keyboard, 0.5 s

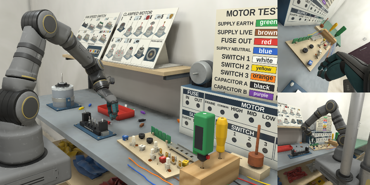R -107 342 1019, 2 100 0, 58 -1 -81, 3, tips 13 32 104, 20 45 105, 5 49 105. Base. Camera 442, 0 23 97, 100 0 0

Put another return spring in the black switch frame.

> a57 r1 w65 k1 q27 x3
